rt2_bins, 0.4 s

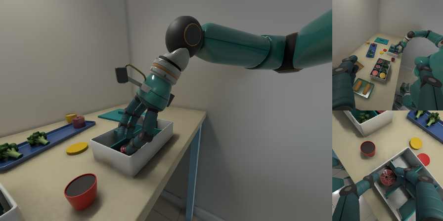R 387 -170 65, 26 44 -86, 94 -30 13, 37, tips 0 -28 145, 12 24 146, -12 28 147. L 274 269 389, 44 -78 -44, -84 -53 9, 126, tips 0 75 145, 12 -74 147, -12 -74 147. Base. Head -46 17. Camera 173 -67 200, 67 -69 -30, -72 -70 0

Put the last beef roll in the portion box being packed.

0 129 127 134 128 128 128 176 128 128 128 128 130 128 128 127 128 128 128 128 128 128 128 0 128 128 128 128 128 128 128 128 128 128 128 128 128 128
